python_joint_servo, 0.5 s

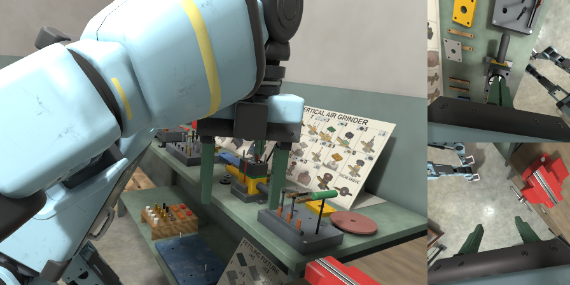R joints 153 78 -89 122 -64 115 -40, 344 -382 258, -1 -1 -100, 100 0 -1, 68. L joints 139 49 -97 117 -74 92 8, 438 211 160, 0 0 -100, -87 -50 0, 2. Torso joints 387. Base. Camera 314 -738 407, -2 97 -24, 100 3 7
right.servo_j([2.675, 1.362, -1.558, 2.126, -1.113, 2.015, -0.700])
right.gripper.move(0.068)
left.servo_j([2.427, 0.856, -1.687, 2.045, -1.293, 1.601, 0.135])
left.gripper.move(0.002)
torso.move(0.387)
base.move(0.000, 0.000, 0.000)

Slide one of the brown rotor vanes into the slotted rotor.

left.servo_j([2.416, 0.858, -1.691, 2.051, -1.305, 1.592, 0.137])
left.gripper.move(0.000)
